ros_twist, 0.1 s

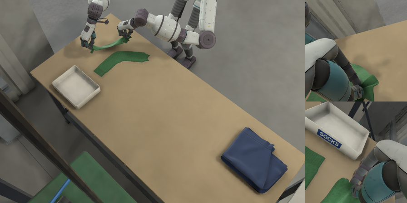R 875 -116 107, 0 -1 -100, 100 2 0, 0, tips 22 54 150, 29 70 154, 5 67 152. L 662 3 110, 3 -4 -100, -55 83 -5, 0, tips 23 -47 152, 25 -66 153, 9 -56 79. Base. Camera 1520 1111 1677, -34 -35 -88, -68 73 -2

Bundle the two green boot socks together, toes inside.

right_twist: {linear: {x: -0.019, y: 0.082, z: 0.037}, angular: {x: 0.00, y: 0.00, z: 0.14}}
right_gripper: {position: 0.000}
right_thumb: {thumb_x: 0.000, thumb_y: 0.000, thumb_z: 0.000}
right_index: {index_x: 0.000, index_y: 0.000, index_z: 0.000}
right_middle: {middle_x: 0.000, middle_y: 0.000, middle_z: 0.000}
left_twist: {linear: {x: -0.034, y: 0.075, z: 0.033}, angular: {x: 0.00, y: 0.02, z: 0.05}}
left_gripper: {position: 0.000}
left_thumb: {thumb_x: 0.000, thumb_y: 0.000, thumb_z: 0.000}
left_index: {index_x: 0.000, index_y: 0.000, index_z: 0.000}
left_middle: {middle_x: 0.000, middle_y: 0.000, middle_z: 0.000}
cmd_vel: {linear: {x: 0.000, y: 0.000}, angular: {z: 0.00}}
